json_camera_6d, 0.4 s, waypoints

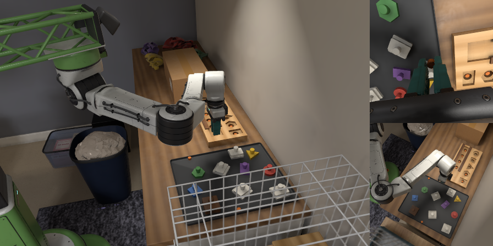R 127 31 1189, 7 82 56, -21 -54 81, 14. Base. Camera 852, -7 -82 -57
{"arm": {"position": [0.127, 0.031, 1.189], "rotation": [-0.975, 0.174, -0.137, -0.211, -0.540, 0.815], "gripper": 0.014}, "base": [0.000, 0.000, 0.000]}

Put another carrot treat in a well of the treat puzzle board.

{"arm": {"position": [0.172, -0.035, 1.313], "rotation": [-0.977, 0.175, -0.124, -0.201, -0.546, 0.813], "gripper": 0.012}, "base": [0.000, 0.000, 0.000]}
